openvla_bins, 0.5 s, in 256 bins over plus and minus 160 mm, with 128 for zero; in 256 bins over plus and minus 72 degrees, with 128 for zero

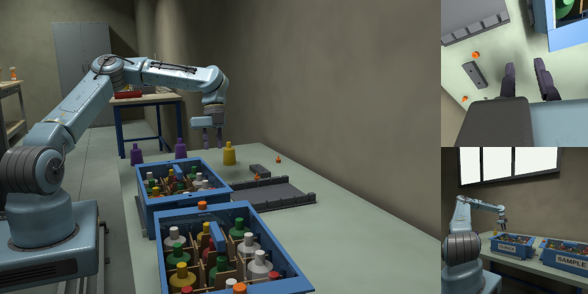R -8 -7 1129, 8 100 -5, -98 7 -19, 29. Base. Camera 401, -4 -97 -25

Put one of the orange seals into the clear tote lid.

211 156 147 107 137 125 101 128 128 128
